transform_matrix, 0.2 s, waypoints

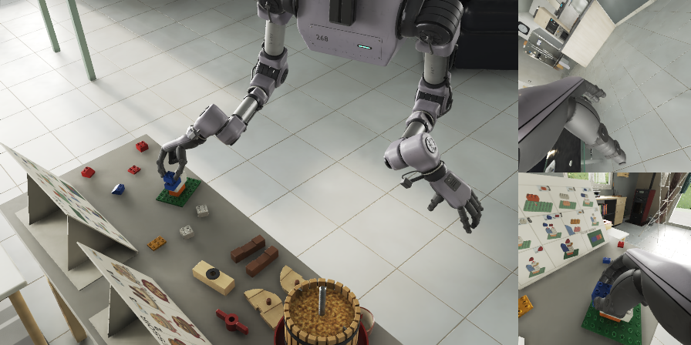R 389 -426 94, 53 6 -85, 11 -99 0, 26, tips 16 27 124, 22 68 125, 5 68 125, -12 43 55, -28 40 51. L 203 379 111, -18 7 -98, -23 -97 -3, 96, tips 15 12 123, 26 -105 124, 5 -106 125, -16 -106 122, -40 -102 103. Base. Camera 1364 515 1212, -64 -41 -65, -50 87 -5
right matrix: 0.842 0.114 0.528 0.389 0.097 -0.994 0.059 -0.426 0.531 0.002 -0.847 0.094; gripper: 0.026; thumb: 0.016 0.027 0.124; index: 0.022 0.068 0.125; middle: 0.005 0.068 0.125; ring: -0.012 0.043 0.055; little: -0.028 0.040 0.051
left matrix: 0.955 -0.235 -0.182 0.203 -0.225 -0.972 0.073 0.379 -0.194 -0.029 -0.981 0.111; gripper: 0.096; thumb: 0.015 0.012 0.123; index: 0.026 -0.105 0.124; middle: 0.005 -0.106 0.125; ring: -0.016 -0.106 0.122; little: -0.040 -0.102 0.103
base: 0.000 0.000 0.000

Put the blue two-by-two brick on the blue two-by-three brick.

right matrix: 0.842 0.111 0.528 0.389 0.095 -0.994 0.057 -0.426 0.531 0.002 -0.847 0.093; gripper: 0.011; thumb: 0.018 0.046 0.118; index: 0.021 0.057 0.122; middle: 0.005 0.058 0.121; ring: -0.012 0.042 0.056
